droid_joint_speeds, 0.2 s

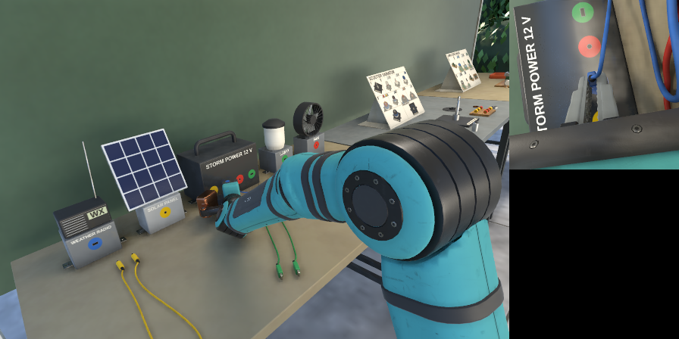R joints 28 15 109 -138 38 54, 799 -494 54, 61 -79 -8, -8 3 -100, 9. Camera 216 217 500, 52 -76 -39, -84 -53 -9

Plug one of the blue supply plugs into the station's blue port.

[-0.01, 0.03, -0.05, 0.03, -0.01, -0.03, 1.00]
